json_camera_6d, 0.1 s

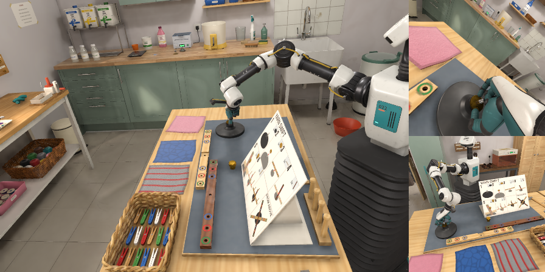R 137 -71 1467, 6 85 52, 1 -52 86, 17, tips 16 25 107, 17 68 107, 6 45 63, -11 43 56, -22 42 51. Base. Camera 770, -10 -85 -51
{"arm": {"position": [0.137, -0.071, 1.467], "rotation": [-0.998, 0.047, 0.039, 0.009, -0.519, 0.855], "gripper": 0.017, "thumb": [0.016, 0.025, 0.107], "index": [0.017, 0.068, 0.107], "middle": [0.006, 0.045, 0.063], "ring": [-0.011, 0.043, 0.056], "little": [-0.022, 0.042, 0.051]}, "base": [0.000, 0.000, 0.000]}

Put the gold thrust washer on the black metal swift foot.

{"arm": {"position": [0.137, -0.069, 1.468], "rotation": [-0.998, 0.047, 0.039, 0.009, -0.518, 0.855], "gripper": 0.002, "thumb": [0.017, 0.041, 0.100], "index": [0.020, 0.054, 0.101], "middle": [0.006, 0.045, 0.063], "ring": [-0.010, 0.043, 0.056], "little": [-0.021, 0.041, 0.052]}, "base": [0.000, 0.000, 0.000]}
